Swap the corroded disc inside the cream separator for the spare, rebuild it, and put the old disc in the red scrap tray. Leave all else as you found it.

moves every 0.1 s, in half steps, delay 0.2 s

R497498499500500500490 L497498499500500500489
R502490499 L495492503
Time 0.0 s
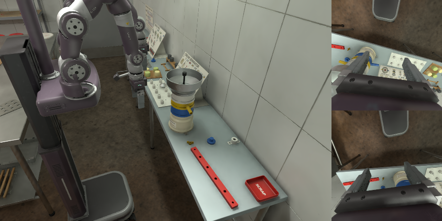C536 R470644470500600500461500592094e448521459 L466628538499600500461500592094e420519532

R506476499500500500480 L490480510499500498477
R515456498 L483466522496500498500
R522438499500500500477 L476454530495500499475
R527426498 L473444537494500497500
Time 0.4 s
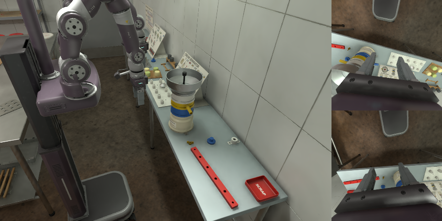C536 R472639469500600500461500592064e445518457 L465624540500600499461501592060e416517534

R530422499500500500497 L471442538494500497497
R529428497 L475448533496500498500
R524442498498500501500 L481460527497500499500
R515460498 L488472519
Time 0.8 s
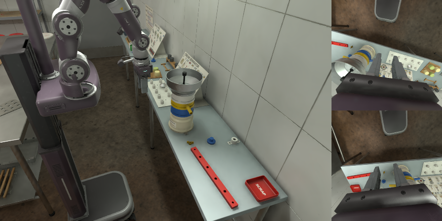C536 R478623469500600501461499592038e437512451 L459612548503600494461507592032e406512536

R509476499 L494482510498500501500
R504488500 L496490505
R503494501
R500496500 L496498500
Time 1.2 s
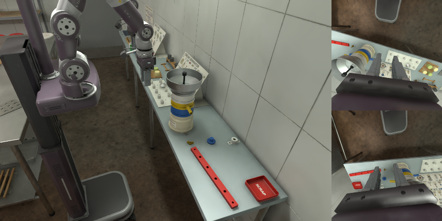C536 R481617469500600500461500592038e435511450 L458608550503600492461508592032e403511537

hold
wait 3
L497498499
R495498499 L496496498
hold
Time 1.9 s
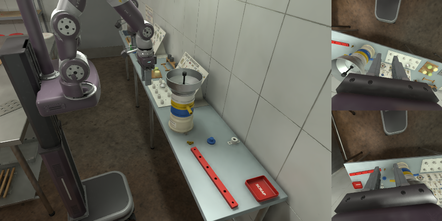C536 R481616469500600500461500592038e435511450 L457608551503600493461508592032e403510537

hold
hold
hold
R499502498 L497504499
R499516498e500518500 L497518499e498518501
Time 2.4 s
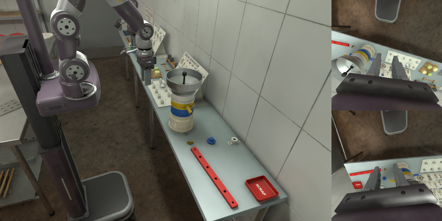C536 R481616469500600500461500592038e434510450 L457608550503600493461508592032e402510537

R497534499e497536499 L497534499e497536499
R497546499e500546500 L497544499e500544500
R497550499e506544503 L497550499e504542502
R497544499e505540501 L497546499e503542501
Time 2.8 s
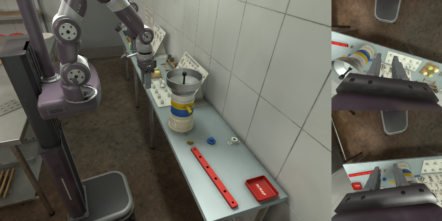C536 R481623469500600500461500592038e435517450 L457615550503600493461508592032e403517537

R497538499e500540500 L498538501e498540501
R497536499e497540499 L497534499e497538499
R497526499e492538498 L497526499e494536497
R497510499e491522496 L497512499e492522498
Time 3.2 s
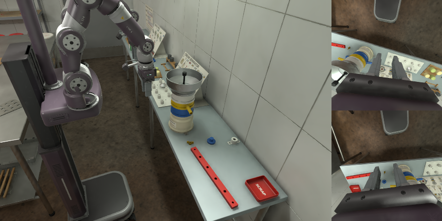C536 R481633469500600500461500592038e435526450 L457625551503600493461508592032e403526537

hold
hold
hold
hold
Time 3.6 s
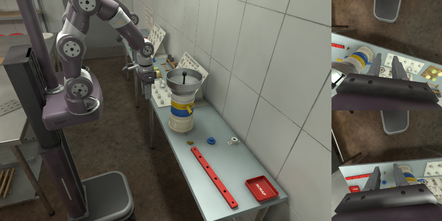C536 R481634469500600500461500592038e434529450 L457626551503600493461508592032e402529537

B501500500
B507498498
B517494496
B530489493
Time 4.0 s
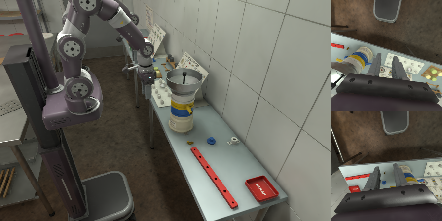C536 R481634469500600500461500592038e434529450 L457626551503600493461508592032e403529537

B541485490
B550482488
B555479487
B558478486
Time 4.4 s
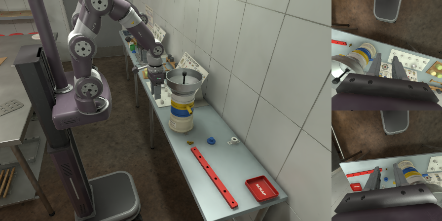C536 R499634467500600500464500593038e452529449 L478626549503600492464508593032e423529537

B557479486
B553481487
B547483489
B539486491
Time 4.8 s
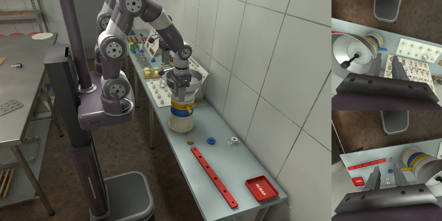C536 R525635463500600500468500595038e477529447 L508626546502600492468508594032e452529536

B528490493
B515494496
hold
hold
